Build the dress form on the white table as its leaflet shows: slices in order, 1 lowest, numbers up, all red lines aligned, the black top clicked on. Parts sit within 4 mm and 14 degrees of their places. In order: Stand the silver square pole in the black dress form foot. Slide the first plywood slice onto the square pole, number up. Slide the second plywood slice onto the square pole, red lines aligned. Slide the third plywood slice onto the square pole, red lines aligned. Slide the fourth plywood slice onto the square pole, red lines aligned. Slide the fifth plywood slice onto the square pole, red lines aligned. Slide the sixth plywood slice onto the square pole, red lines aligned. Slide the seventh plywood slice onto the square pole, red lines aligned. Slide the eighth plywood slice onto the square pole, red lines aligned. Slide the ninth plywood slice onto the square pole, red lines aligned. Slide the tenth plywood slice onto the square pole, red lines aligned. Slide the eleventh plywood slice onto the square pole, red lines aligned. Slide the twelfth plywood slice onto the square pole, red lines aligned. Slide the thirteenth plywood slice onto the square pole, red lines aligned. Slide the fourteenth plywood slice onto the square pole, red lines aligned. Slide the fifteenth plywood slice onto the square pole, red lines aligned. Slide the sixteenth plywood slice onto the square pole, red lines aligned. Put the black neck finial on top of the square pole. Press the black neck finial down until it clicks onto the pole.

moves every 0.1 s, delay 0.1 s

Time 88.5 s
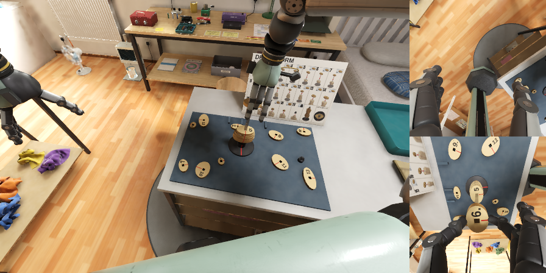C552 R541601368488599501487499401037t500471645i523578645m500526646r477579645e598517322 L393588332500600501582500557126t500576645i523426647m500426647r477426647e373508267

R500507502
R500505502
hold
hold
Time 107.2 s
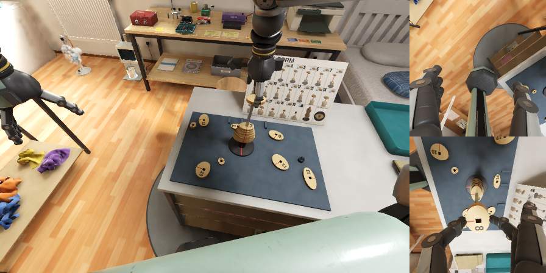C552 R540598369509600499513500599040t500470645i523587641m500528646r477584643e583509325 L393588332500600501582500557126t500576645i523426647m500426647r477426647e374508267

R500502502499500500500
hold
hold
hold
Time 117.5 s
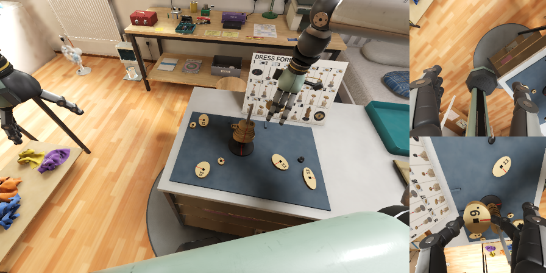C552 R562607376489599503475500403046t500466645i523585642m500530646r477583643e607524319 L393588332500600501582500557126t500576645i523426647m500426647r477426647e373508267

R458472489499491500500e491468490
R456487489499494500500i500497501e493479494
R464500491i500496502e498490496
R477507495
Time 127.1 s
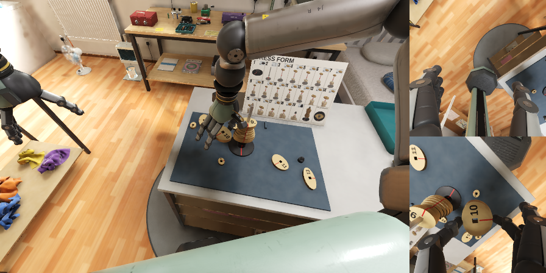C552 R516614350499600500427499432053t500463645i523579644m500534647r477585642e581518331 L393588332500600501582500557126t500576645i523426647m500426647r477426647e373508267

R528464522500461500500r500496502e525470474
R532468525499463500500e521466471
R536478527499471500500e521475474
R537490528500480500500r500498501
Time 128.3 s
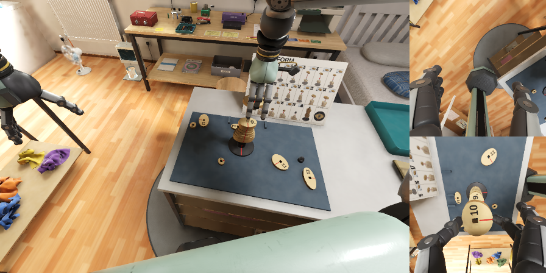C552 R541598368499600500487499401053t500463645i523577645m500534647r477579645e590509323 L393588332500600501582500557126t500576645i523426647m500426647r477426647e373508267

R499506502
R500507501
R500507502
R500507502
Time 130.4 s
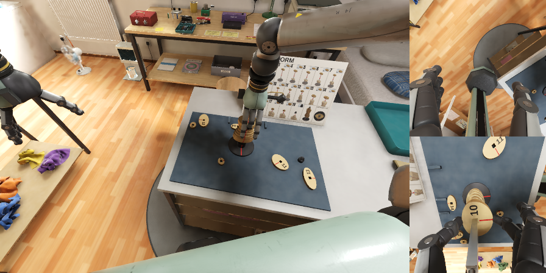C552 R540623367498600500487500401053t500463645i523577645m500534647r477579645e591524329 L393588332500600501582500557126t500576645i523426647m500426647r477426647e373508267

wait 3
R500502502
hold
R500502503
hold
hold
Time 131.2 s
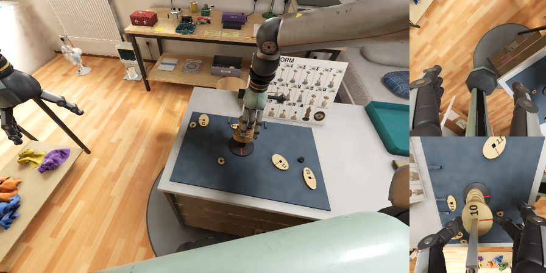C552 R540623368498600500487500401053t500463645i523577645m500534647r477579645e591524329 L393588332500600501582500557126t500576645i523426647m500426647r477426647e373508267

R501502502t500506499m500491499r500499500
Rt500503500m500496500
Rt500499500m500501500r500501500
Rr500501500
Rt500499500
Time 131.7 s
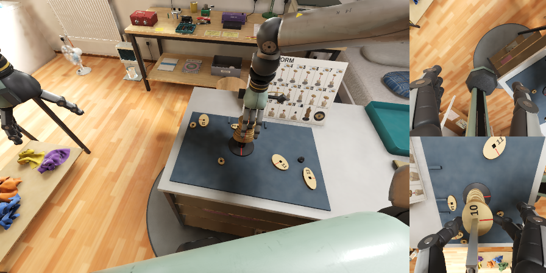C552 R540623368498600500487500401056t500462645i523577645m500536647r477580645e591524329 L393588332500600501582500557126t500576645i523426647m500426647r477426647e373508267

R503502501t500499500m500501500
R518502498500502500500t500497500i500503499m500502500r500503499
R534503494500506501500t500493500i500508496m500507500r500507496
R543510487501517502500i500513493r500512493e555515468
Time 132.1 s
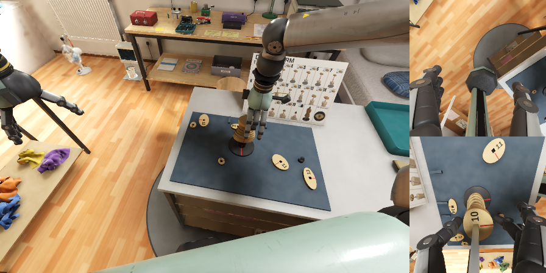C552 R546623367499600500484500401059t500461645i523579644m500537647r477582644e595524327 L393588332500600501582499557126t500576645i523426647m500426647r477426647e374508267

R544519482502528502500i500514492r500511493e559523463
R542528479502533502500i500512492r500511492
R535534478502535502500i500510493r500509493
R530538477502535502500i500508494r500509493e543534459
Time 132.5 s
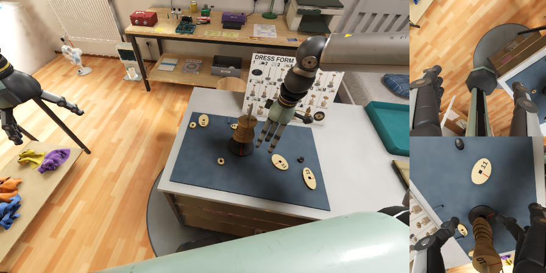C552 R564632358496600504446501416070t500455645i523594635m500543647r477594636e613533317 L393588332500600501582500557126t500576645i523426647m500426647r477426647e373508267

R528539477502534503500i500506496e542538454
R526540479501529503500i500504497e535535456
R523540482501522503500r500501499e529529459
R515533489500512502500e521520468
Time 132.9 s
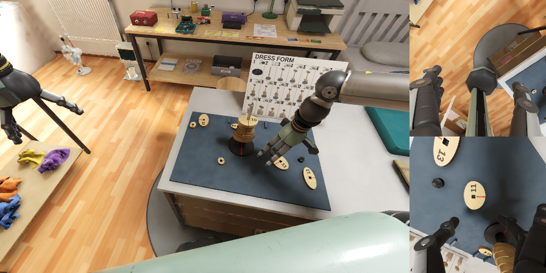C552 R577650348494599509412499453070t500455645i523603629m500543647r477602630e628550302 L393587332500600501582500557126t500576645i523426647m500426647r477426647e373508267

R508523495500504500500
R502513499r500502498
hold
R500502501
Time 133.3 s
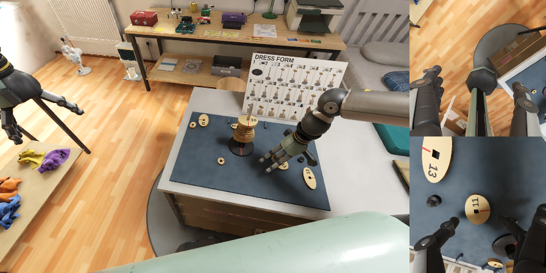C552 R579656346495599509410499456070t500455645i523603629m500543647r477601631e629552301 L393588332500600501582500557126t500576645i523426647m500426647r477426647e373508267

hold
hold
hold
R500510502t500503500m500497500r500502498
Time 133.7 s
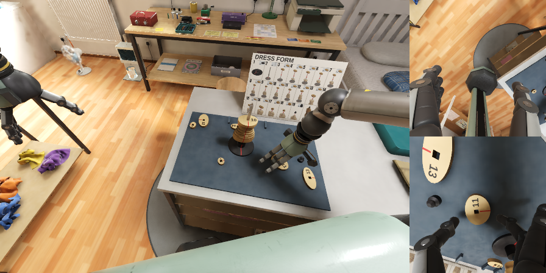C552 R579656346495599509410499456070t500455645i523603629m500543647r477601631e629552301 L393587332500600501582500557126t500576645i523426647m500426647r477426647e373508267

R500518502t500505500m500495500
R500518501
R500515501t500505500m500495500r500502498
R500511501t500505500m500495500
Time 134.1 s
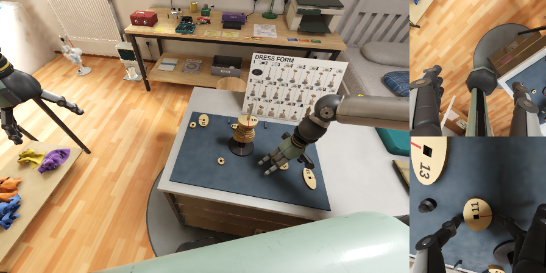C552 R579663346495599509410499456061t500459645i523603629m500538647r477600631e628554303 L393588332500600501582500557126t500576645i523426647m500426647r477426647e373508267

R500508501t500505500m500495500e509506483
R500505501t500505500m500495500
Rt500500499m500499500
Rt500503499i500499501m500494499r500502498
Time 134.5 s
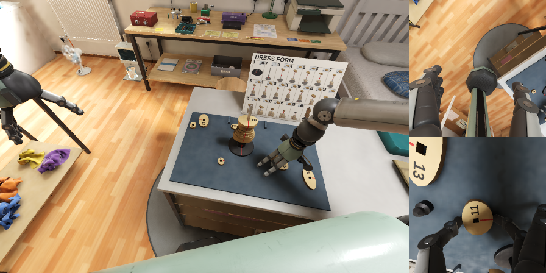C552 R579664346495599509410499456055t500463645i523603629m500536647r477600632e628556302 L393588332500600501582500557126t500576645i523426647m500426647r477426647e373508267

R500499502500499500500t500506499i500496504m500488498r500498501
R499483502500498500500t500507499i500492506r500495504
R497464503500496500500t500508499i500493506r500494505
R494451505499488500500i500494505r500496503
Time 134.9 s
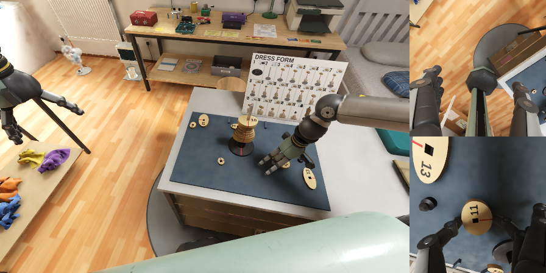C552 R579656346494599509412499453053t500463645i523596635m500534647r477593637e630554300 L393588332500600501582500557126t500576645i523426647m500426647r477426647e373508267

R491445507499480499500i500493505r500497502e508484484
R487443510499475499500r500497502e504482491
R483446512499472499500e502481496
R481447513499471500500i500496503r500497502e497476500
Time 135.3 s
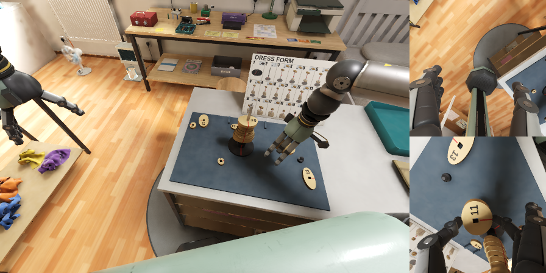C552 R574632349492599507433500426053t500463645i523589640m500534647r477590640e629547301 L393588332500600501582500557126t500576645i523426647m500426647r477426647e373508267

R479446514499471500500i500495503e494467502
R476447515499472500500i500497502e489460504
R473450517499473500500i500500499e485457504
R469454520500477501500i500500499e480455504
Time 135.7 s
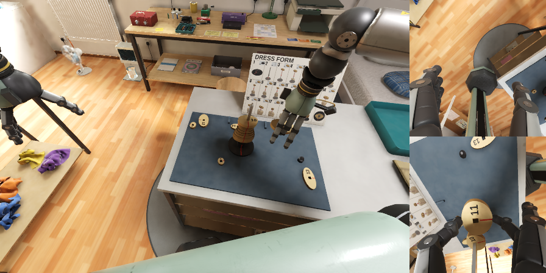C552 R563609355490599503470499405053t500463645i523585642m500534647r477587641e620529308 L393587332500600501582500557126t500576645i523426647m500426647r477426647e373508267

R464460523500482501500i500499501e477461506
R459473526500490500500i500495503e473471512
R457489526i500496502
R465501522500499500500i500501499
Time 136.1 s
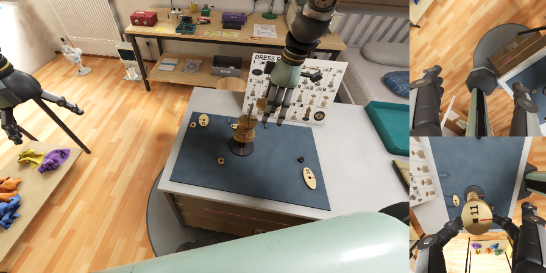C552 R547596364489599501487500401053t500463645i523582644m500534647r477587641e604516318 L393588332500600501582500557126t500576645i523426647m500426647r477426647e373508267

R476508515i500500499
R489506508500500501500i500498501
R497502504
Ri500496502
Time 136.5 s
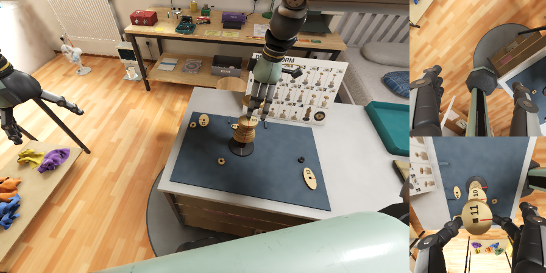C552 R540598368489599501488499401053t500463645i523581644m500534647r477587641e599516321 L393588332500600501582500557126t500576645i523426647m500426647r477426647e373508267

R500502502
hold
R500504502
R501505502
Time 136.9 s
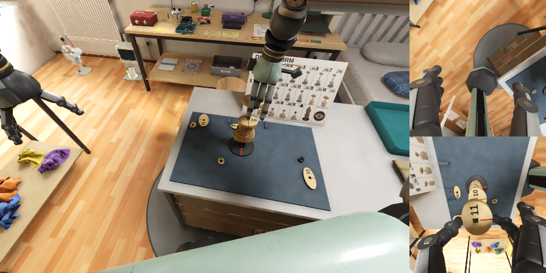C552 R540598368488599501488500401053t500463645i523578645m500534647r477587641e599517322 L393588332500600501582500557126t500576645i523426647m500426647r477426647e373508267

R501505502
R500505502
R499506502
R500506502
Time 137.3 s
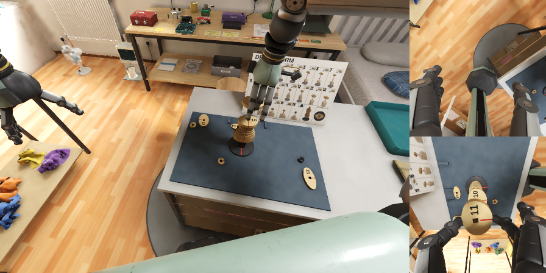C552 R540600368488599501488499401053t500463645i523578645m500534647r477587641e599518322 L393588332500600501582500557126t500576645i523426647m500426647r477426647e373508267

R500506502
R500506502
R500506502
R500506502
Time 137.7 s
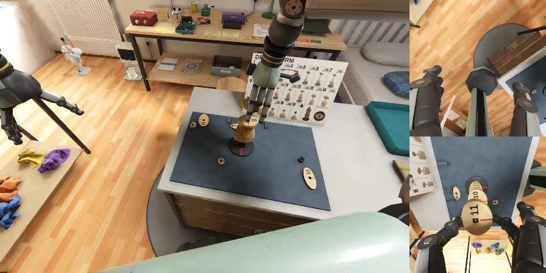C552 R541602368488599501487500401053t500463645i523578645m500534647r477587641e599519322 L393588332500600501582500557126t500576645i523426647m500426647r477426647e373508267

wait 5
R499501502
hold
hold
hold
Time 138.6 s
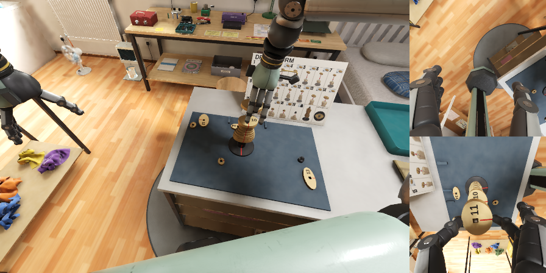C552 R541603368488599501487500401053t500463645i523578645m500534647r477587641e599519322 L393588332500600501582500557126t500576645i523426647m500426647r477426647e373508267

R499513502
R499526502
R500534502499501500500e512509496
R500535502e512509496
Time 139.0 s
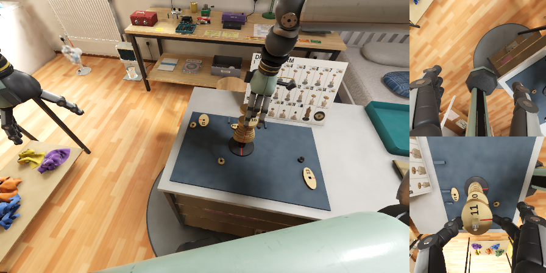C552 R540612368489599501487499401053t500463645i523578645m500534647r477587641e599523324 L393588332500600501582500557126t500576645i523426647m500426647r477426647e373508267

R500528502e512507495
R500518502
R500509502
hold
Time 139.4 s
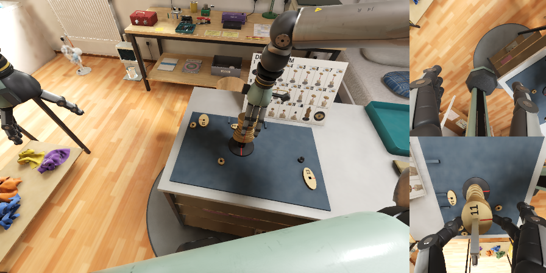C552 R540620368489599500487499401053t500463645i523578645m500534647r477587641e599526326 L393588332500600501582500557126t500576645i523426647m500426647r477426647e373508267

hold
Rt500506499m500492498
R501502502t500502500m500497500
Rt500499500m500501500
hold
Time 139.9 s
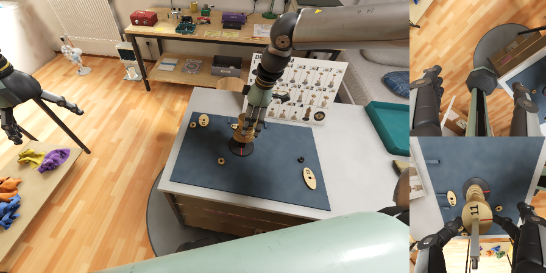C552 R541620368488599501487499401055t500462645i523578645m500535647r477587641e599526326 L393588332500600501582500557126t500576645i523426647m500426647r477426647e373508267

Rt500499500
R497500503t500499500m500501500
R483493505500502500500t500496500m500503500
R467485507500506500500t500495500m500504500
R456484512500515499500t500497500i500508496m500504500r500505497
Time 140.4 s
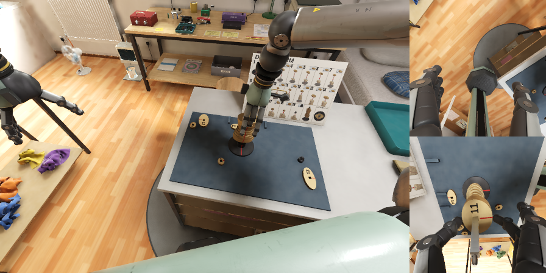C552 R536618369488599501484499401059t500460645i523578645m500537647r477587641e594525328 L393588332500600501582500557126t500576645i523426647m500426647r477426647e373508267

R450488519500525498500i500514492r500508494
R454502526501532499500i500515491
R460515533502535499500i500513491r500508494e466503512
R468527537503537500500i500511492r500509493e468511512
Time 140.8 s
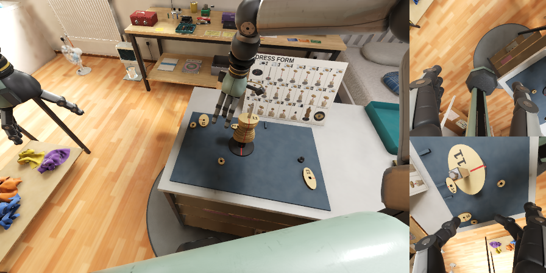C552 R517615377492599505448500415064t500458645i523592637m500540647r477594636e575526336 L393588332500600501582500557126t500576645i523426647m500426647r477426647e374508267

R475534539503537501500i500508494e473518511
R479538538503537502500i500505496e476521509
R480539537504536502500r500502498
R481542536505536502500i500501499
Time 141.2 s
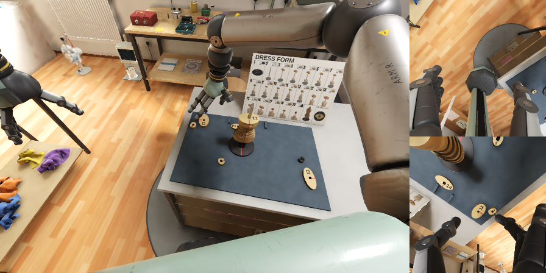C552 R505629392496599512410502456064t500458645i523602630m500540647r477602630e556539341 L393588332500600501582500557126t500576645i523426647m500426647r477426647e373508267

R482545534505535503500
R485549530504528503500r500502498
R489551525503520502500
R494543517502510501500i500502498
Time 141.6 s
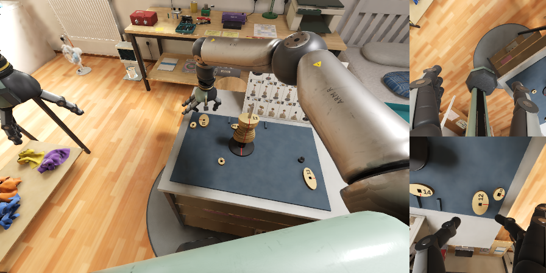C552 R499645403499598518400499497064t500458645i523601630m500540647r477601631e543552341 L393588332500600501582499557126t500576645i523426647m500426647r477426647e374508266

R498531510501503500500
R501518507
R501510506
hold
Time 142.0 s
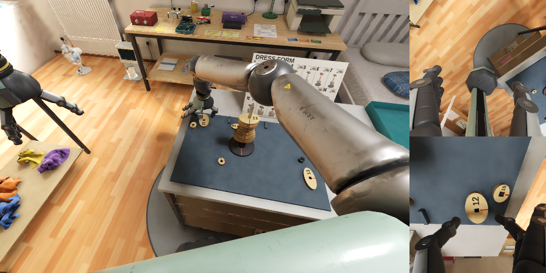C552 R498657407500598520400499506064t500458645i523601631m500540647r477601631e535562339 L393588332500600501582499557126t500576645i523426647m500426647r477426647e374508266

hold
R499512505t500502500i500502498m500498500r500502498
R500520505t500505500m500495500
R500522505
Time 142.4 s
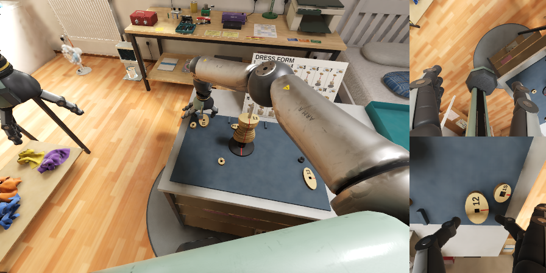C552 R497660407500598520400499506063t500459645i523601631m500539647r477600631e534565339 L393588332500600501582499557126t500576645i523426647m500426647r477426647e374508267

R500519505t500505500i500502498m500495500
R500515506t500505500m500495500
R500511506t500505500m500495500
Rt500505500m500495500
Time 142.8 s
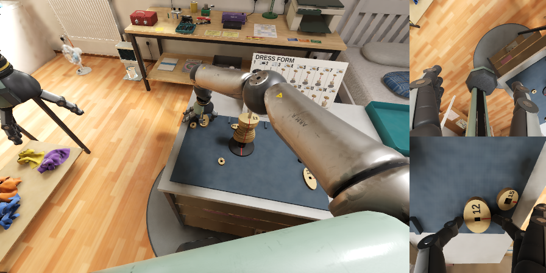C552 R498664407500598521400499506052t500464645i523600631m500534647r477600631e533568338 L393588332500600501582499557126t500576645i523426647m500426647r477426647e374508267

R499507505t500505500m500499500
Rt500502499m500497499
R499504505t500505499i500501499m500492498r500501499
R500488504499499500500t500507499i500496503m500488498r500497503e531469510
R503468503499495499500i500494505m500489498r500494505
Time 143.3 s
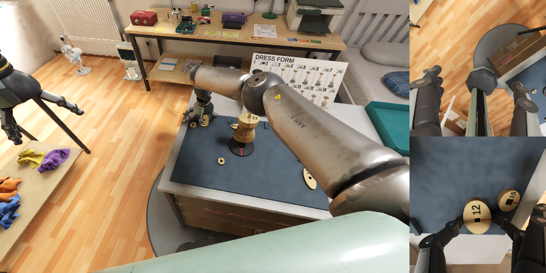C552 R498664406500598520400499506048t500466645i523599632m500531646r477599632e534565339 L393588332500600501582499557126t500576645i523426647m500426647r477426647e374508267

R509454498498486499500t500507499i500494505r500493506
R512449494496476499500i500496503r500493505
R516448491496468499500i500496503
R518451488496464499500r500495503
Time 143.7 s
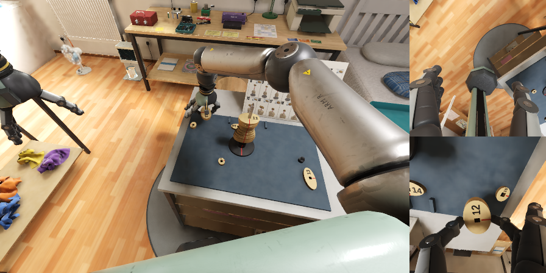C552 R501643404496598518402500479047t500466645i523592638m500531646r477591638e549547342 L393588332500600501582499557126t500576645i523426647m500426647r477426647e374508267

R520454486497464500500r500495503
R522453484497463500500i500499501r500495503
R524457483498464501500r500495503e551454483
R526457482499463502500
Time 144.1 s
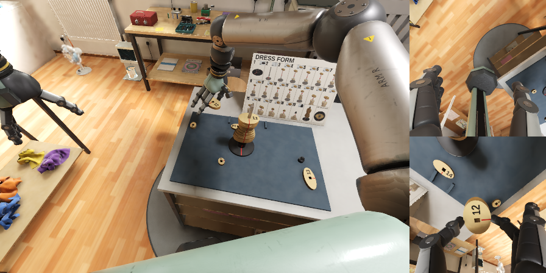C552 R508624397489599512423500437047t500466645i523589640m500531646r477587641e562534340 L393588332500600501582499557126t500576645i523426647m500426647r477426647e373508267

R528459479499463502500
R530461478500465502500
R533464475501470503500
R536469471500477503500
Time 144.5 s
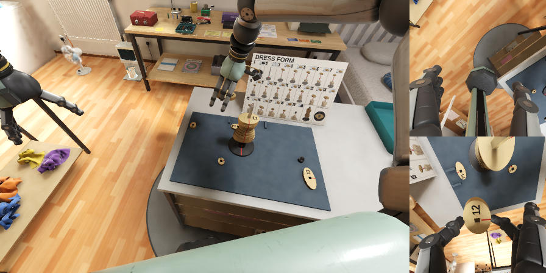C552 R521603386481598505471500404047t500466645i523589640m500531646r477583643e584518330 L393588332500600501582499557126t500576645i523426647m500426647r477426647e373508267

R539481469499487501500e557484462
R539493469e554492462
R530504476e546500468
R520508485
